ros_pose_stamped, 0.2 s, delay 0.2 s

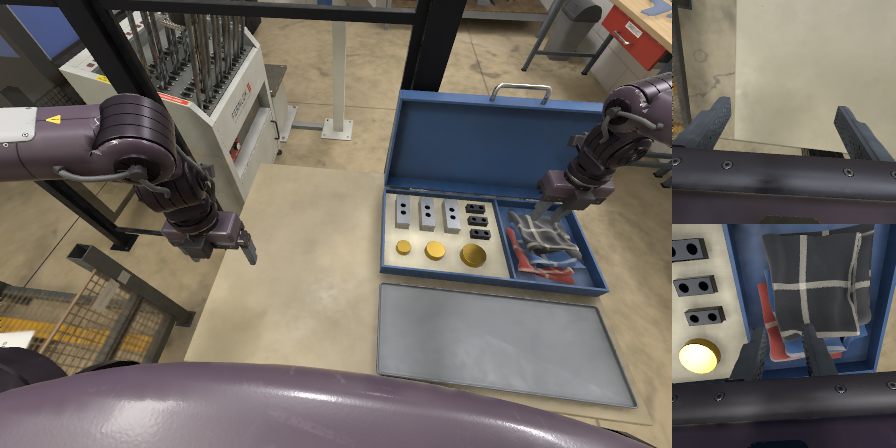R 560 -427 127, 0 -5 -100, 0 -100 5, 34. L 351 254 167, 0 0 -100, 7 -100 0, 100. Base. Head 7 56. Camera 127 8 648, 56 7 -83, 12 -99 0
right_pose: {position: {x: 0.5603, y: -0.4272, z: 0.1272}, orientation: {x: 1.000, y: 0.000, z: 0.000, w: 0.023}}
right_gripper: {position: 0.0340}
left_pose: {position: {x: 0.3507, y: 0.2536, z: 0.1667}, orientation: {x: -0.999, y: -0.033, z: -0.001, w: 0.001}}
left_gripper: {position: 0.1003}
base: {forward: 0.0000, left: 0.0000, turn_left: 0.000}
head: {pan: 0.121, tilt: 0.969}

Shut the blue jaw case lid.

right_pose: {position: {x: 0.5635, y: -0.4217, z: 0.1421}, orientation: {x: 0.999, y: -0.037, z: 0.010, w: 0.016}}
right_gripper: {position: 0.0380}
left_pose: {position: {x: 0.3507, y: 0.2537, z: 0.1667}, orientation: {x: -0.999, y: -0.033, z: -0.001, w: 0.001}}
